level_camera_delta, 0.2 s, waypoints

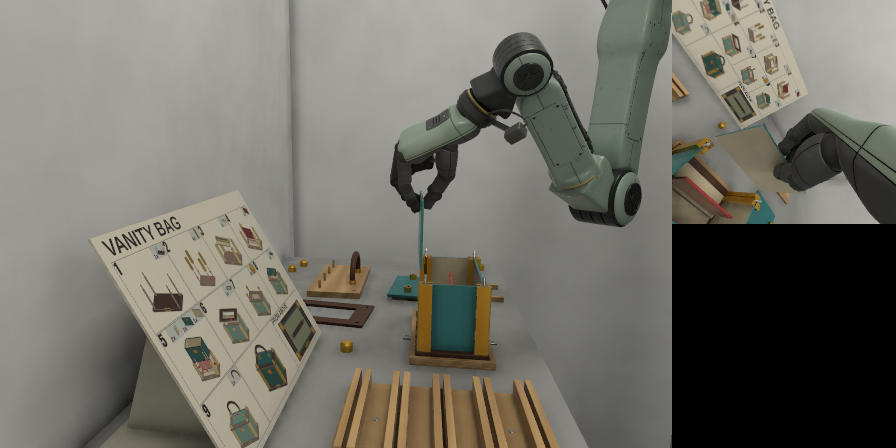R 144 120 863, 2 88 47, -99 -4 12, 0, tips 20 47 148, 30 65 150, 8 65 149, -13 52 68. Base. Camera 373, 0 18 98, 100 1 0

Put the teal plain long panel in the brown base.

R510500507504507502500t502516494i499492497m499493496r500499501 B500500500
